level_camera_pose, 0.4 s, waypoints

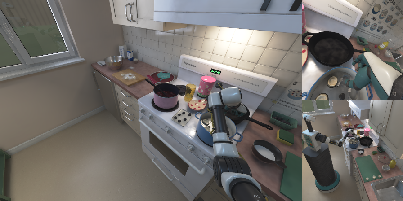R 458 496 499, 0 99 16, 97 -4 23, 35, tips 15 13 124, 15 81 125, 6 44 74, -10 40 66, -22 39 60. Base. Head 2 38. Camera 1564, 0 62 79, 100 0 0
R614624375500599516597496523035t500500500i500500500m500500500r500500500l500500500 B500500500 E500500

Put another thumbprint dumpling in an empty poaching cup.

R634624362508600499581494558035t500499500l501501499
